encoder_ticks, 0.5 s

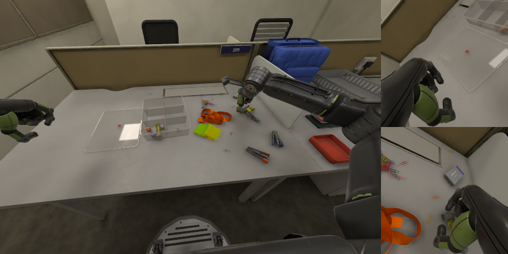R joints 91 51 -88 95 56 -78 69, 584 -294 54, 1 -1 -100, 92 -39 1, 18, tips 17 24 107, 17 70 108, 6 44 74, -10 40 66, -22 38 60. L joints 100 92 -74 116 92 -78 15, 397 402 160, 0 0 -100, -98 18 0, 17, tips 17 -24 107, 17 -69 107, 7 -43 74, -10 -40 66, -22 -39 60. Torso joints 220. Base. Head -6 46. Camera 101 -7 440, 69 -7 -72, -10 -100 0
3089,2629,1042,3125,2687,1157,2838,18,17,24,107,17,70,108,6,44,74,-10,40,66,-22,38,60,3191,3089,1203,3364,3094,1161,2224,17,17,-24,107,17,-69,107,7,-43,74,-10,-40,66,-22,-39,60,220,0,0,2048,1983,2570

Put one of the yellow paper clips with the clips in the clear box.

3032,2602,1030,3089,2639,1200,2870,17,18,24,107,17,69,108,6,44,74,-10,40,67,-21,38,60,3191,3088,1203,3364,3093,1160,2226,17,17,-24,107,17,-69,107,7,-43,73,-10,-40,66,-21,-39,60,220,0,0,2048,1984,2570
